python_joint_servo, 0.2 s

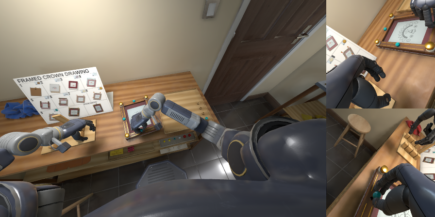R joints 22 33 -69 93 57 -77 -45, 363 57 865, 0 0 -100, -11 99 0, 11, tips 14 32 125, 24 57 126, 6 58 126, -10 42 59, -22 41 53. L joints 94 94 -118 116 90 -26 -14, 373 312 931, 0 0 -100, -86 50 0, 34, tips 15 -22 124, 24 -71 126, 6 -71 125, -10 -40 66, -21 -39 60. Torso joints 621. Base. Head -13 57. Camera 101 -14 1469, 53 -12 -84, -22 -97 0
right.servo_j([0.392, 0.569, -1.208, 1.626, 0.994, -1.341, -0.778])
right.gripper.move(0.011)
right.move_thumb(0.014, 0.032, 0.125)
right.move_index(0.024, 0.057, 0.126)
right.move_middle(0.006, 0.058, 0.126)
right.move_ring(-0.010, 0.042, 0.059)
right.move_little(-0.022, 0.041, 0.053)
left.servo_j([1.640, 1.645, -2.066, 2.029, 1.569, -0.454, -0.238])
left.gripper.move(0.034)
left.move_thumb(0.015, -0.022, 0.124)
left.move_index(0.024, -0.071, 0.126)
left.move_middle(0.006, -0.071, 0.125)
left.move_ring(-0.010, -0.040, 0.066)
left.move_little(-0.021, -0.039, 0.060)
torso.move(0.621)
base.move(0.000, 0.000, 0.000)
head.move(-0.227, 1.000)

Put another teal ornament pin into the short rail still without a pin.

right.servo_j([0.406, 0.557, -1.215, 1.625, 0.988, -1.339, -0.792])
right.gripper.move(0.000)
right.move_thumb(0.014, 0.039, 0.123)
right.move_index(0.023, 0.054, 0.125)
right.move_middle(0.006, 0.054, 0.124)
right.move_ring(-0.011, 0.042, 0.059)
right.move_little(-0.021, 0.041, 0.053)
head.move(-0.225, 0.999)
